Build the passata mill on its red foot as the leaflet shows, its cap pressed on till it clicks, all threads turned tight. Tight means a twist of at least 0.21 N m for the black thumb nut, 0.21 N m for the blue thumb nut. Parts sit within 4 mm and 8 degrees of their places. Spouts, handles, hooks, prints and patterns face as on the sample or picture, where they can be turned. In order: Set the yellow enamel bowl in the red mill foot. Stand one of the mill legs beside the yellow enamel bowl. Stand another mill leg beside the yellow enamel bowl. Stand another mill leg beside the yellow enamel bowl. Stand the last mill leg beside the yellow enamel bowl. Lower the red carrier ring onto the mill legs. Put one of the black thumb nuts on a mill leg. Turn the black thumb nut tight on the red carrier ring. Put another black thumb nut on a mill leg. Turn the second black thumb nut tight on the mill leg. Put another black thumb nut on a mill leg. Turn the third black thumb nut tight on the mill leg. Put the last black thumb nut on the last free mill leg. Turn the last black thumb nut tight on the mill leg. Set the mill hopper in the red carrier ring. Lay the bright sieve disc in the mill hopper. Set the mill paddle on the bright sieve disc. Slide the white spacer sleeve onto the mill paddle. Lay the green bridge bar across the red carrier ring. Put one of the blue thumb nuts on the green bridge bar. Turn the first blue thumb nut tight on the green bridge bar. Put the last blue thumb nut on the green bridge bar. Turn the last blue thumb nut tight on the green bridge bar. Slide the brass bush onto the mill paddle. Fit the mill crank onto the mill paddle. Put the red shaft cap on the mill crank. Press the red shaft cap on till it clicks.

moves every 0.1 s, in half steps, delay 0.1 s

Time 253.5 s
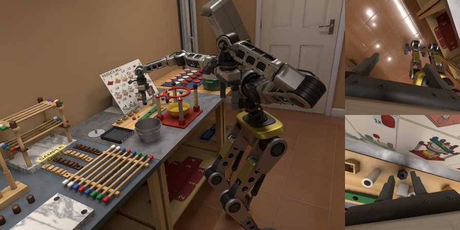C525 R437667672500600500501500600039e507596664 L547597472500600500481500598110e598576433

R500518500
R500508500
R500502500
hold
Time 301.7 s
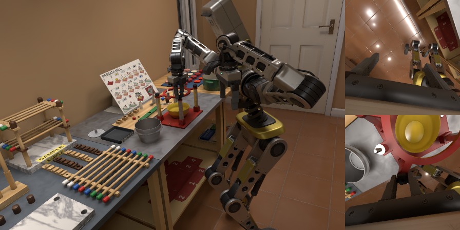C525 R501631583500600500577501564027e510563654 L547597472500600500481500598110e597576433

hold
R500500500500504500500
R502500500
hold
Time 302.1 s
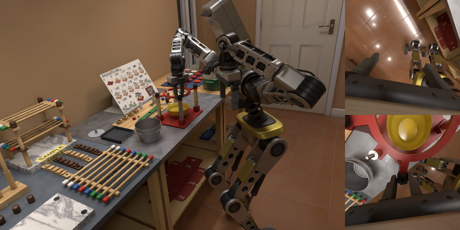C525 R500631583500600500586500551027e511562653 L547597472500600500481500598110e598576433

hold
R500500500500500498510
R500500500500500498509
R500500500500500500500
hold
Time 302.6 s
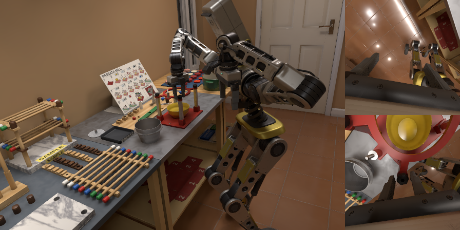C525 R501631583500600500586500551037e511562653 L547597472500600500481500598110e597576433

R500500500500480500500
R500500500500446500500
R500500500500418500500e493510503
R500500500500402500500
